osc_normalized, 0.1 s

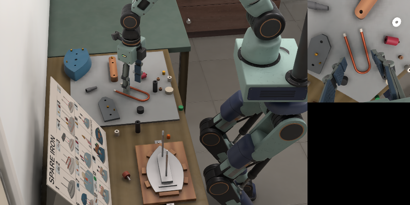R 480 21 840, 0 0 -100, -50 -87 0, 67. Base. Camera 420 1418 1988, -1 -75 -66, -100 1 1

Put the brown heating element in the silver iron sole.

[0.000, 0.000, -0.054, 0.000, 0.000, 0.000, 0.03, 0.000, 0.000, 0.000]
